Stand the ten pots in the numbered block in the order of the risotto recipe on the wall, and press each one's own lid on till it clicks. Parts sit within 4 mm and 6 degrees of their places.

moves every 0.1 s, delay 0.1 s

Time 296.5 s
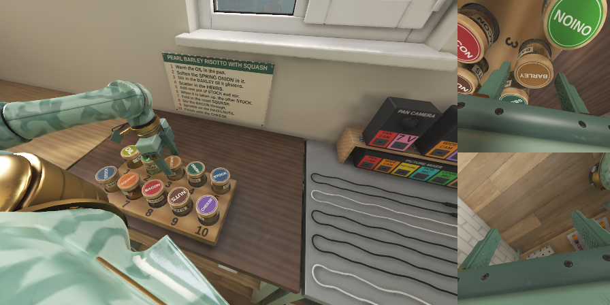C546 R603650120500600500423500564110e584525123 L455602336521598499505500600069e381547301 E540545

L500499499
L500491499
L500481500e501501501
L500468500e500499504
L500458500e501496505
Re500500500 L498454501e503493507
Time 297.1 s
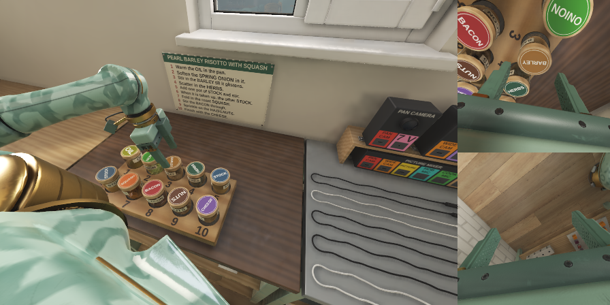C546 R603650120500600500423500564110e584525123 L455592336521598499505499600069e381547301 E540545

L496455504e504492507
Re501500501 L490463510e503494506
L483472517
L477486523499500500500
L474495527
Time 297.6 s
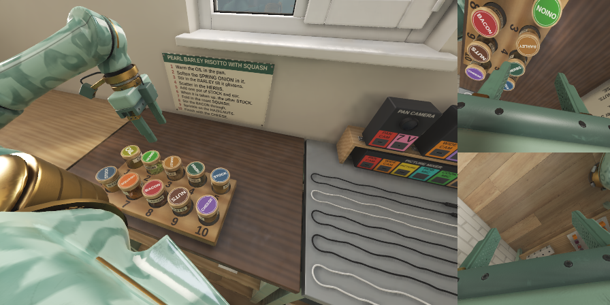C546 R603650120500600500423500564110e584525123 L450572342521598499505499600069e382544304 E540545

L477500522
L484500515
L492500508
hold
hold
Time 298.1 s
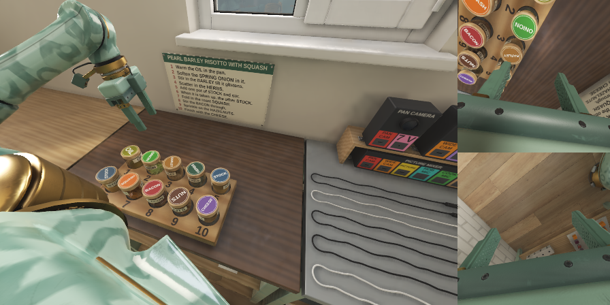C546 R603650120500600500423500564110e584525123 L441572351521598499505500600069e382543303 E540545

hold
hold
hold
hold
hold
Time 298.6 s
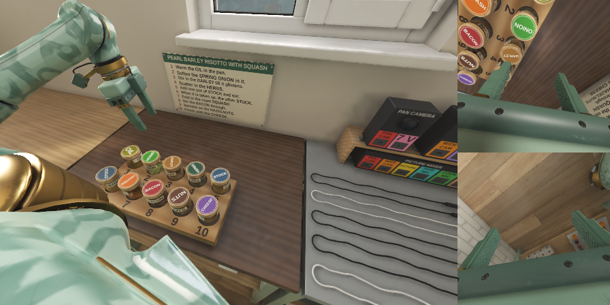C546 R603650120500600500423500564110e584525123 L442572351521598499505500600069e382543303 E540545

hold
hold
hold
hold
hold
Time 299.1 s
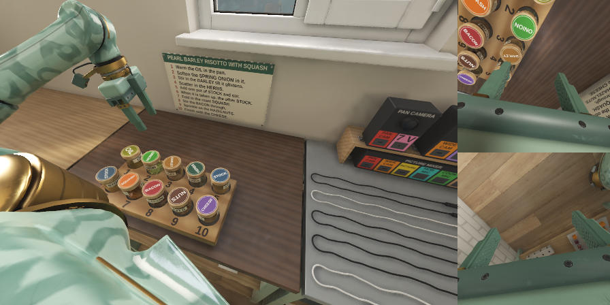C546 R603650120500600500423500564110e584525123 L442572351521598499505500600069e382543303 E540545

done
